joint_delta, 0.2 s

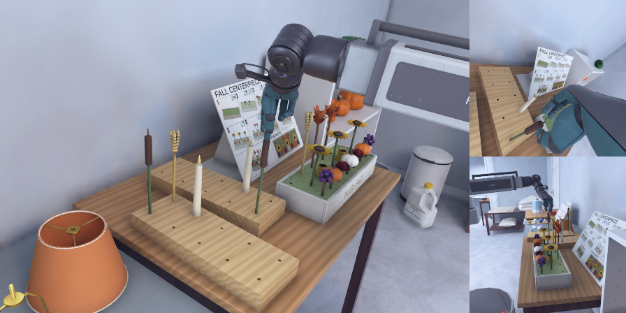R joints 16 94 30 -34 -79 69, 569 -249 266, 1 0 -100, 13 -99 0, 28, tips 15 26 122, 24 69 123, 6 69 123, -9 31 78, -18 32 70. Torso joints 689. Base. Camera 509 574 579, 14 -89 -42, -98 -19 9

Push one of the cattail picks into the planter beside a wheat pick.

R499469499496526519497t500502500i500498500m500498500r500500500l500500501 B500500500
